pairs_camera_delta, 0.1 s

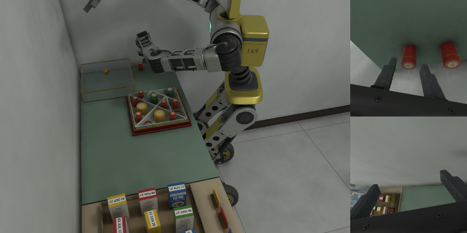R -315 -411 1100, -56 82 -14, -47 -17 87, 110. L -126 -309 1658, 15 39 91, -94 -23 25, 43. Base. Camera 1720, 0 -73 -68

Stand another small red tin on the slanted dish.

R: position x=+0 y=+0 z=+0 | L: position x=+0 y=+8 z=+8 rotation rx=+0.1 ry=-0.1 rz=+0.1 | base forward=+0 left=+0 turn_left=+0.0
